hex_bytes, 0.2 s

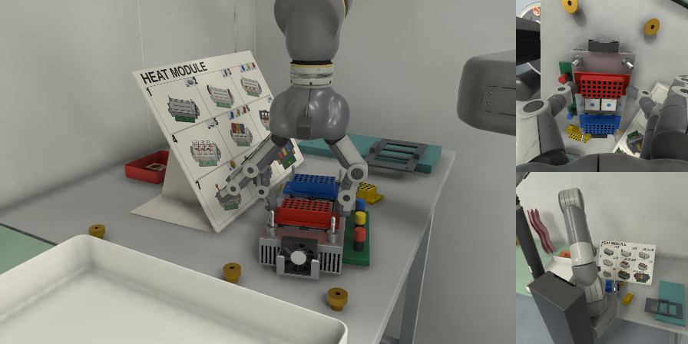R 73 273 604, 0 100 0, -97 0 23, 87, tips 0 -56 176, 30 121 160, 0 54 178, -30 124 158. Base. Camera 361, 0 35 94, 100 0 0

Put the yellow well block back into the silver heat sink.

7BB7E572880180181E6E28008008008007F080E800800800800800800800800800
